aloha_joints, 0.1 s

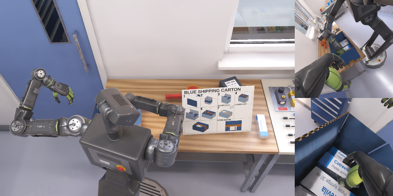R joints 68 -4 -91 85 84 -58 -20, 299 193 890, -7 -10 -99, -28 96 -7, 39, tips 15 20 124, 21 74 125, 4 74 125, -13 73 122, -27 71 109. L joints 115 111 -92 109 122 -107 -63, 217 464 1100, -11 5 -99, -27 96 8, 49, tips 15 -14 124, 21 -78 125, 4 -79 125, -13 -79 122, -28 -81 110. Torso joints 469. Base. Camera -472 -417 2331, 55 28 -79, 36 -93 -7
[2.010, 1.937, -1.601, 1.894, 2.136, -1.859, -1.099, 0.51, 0.015, -0.014, 0.124, 0.021, -0.078, 0.125, 0.004, -0.079, 0.125, -0.013, -0.079, 0.122, -0.028, -0.081, 0.110, 1.187, -0.062, -1.596, 1.483, 1.465, -1.019, -0.346, 0.41, 0.015, 0.020, 0.124, 0.021, 0.074, 0.125, 0.004, 0.074, 0.125, -0.013, 0.073, 0.122, -0.027, 0.071, 0.109, 0.469, 0.000, 0.000, 0.000]

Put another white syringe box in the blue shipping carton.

[2.010, 1.937, -1.601, 1.895, 2.136, -1.859, -1.099, 0.51, 0.015, -0.015, 0.124, 0.021, -0.079, 0.125, 0.004, -0.079, 0.125, -0.012, -0.080, 0.122, -0.027, -0.082, 0.110, 1.187, -0.062, -1.596, 1.483, 1.465, -1.019, -0.346, 0.43, 0.015, 0.018, 0.124, 0.021, 0.076, 0.125, 0.004, 0.076, 0.125, -0.013, 0.076, 0.122, -0.027, 0.074, 0.109, 0.469, 0.000, 0.000, 0.000]
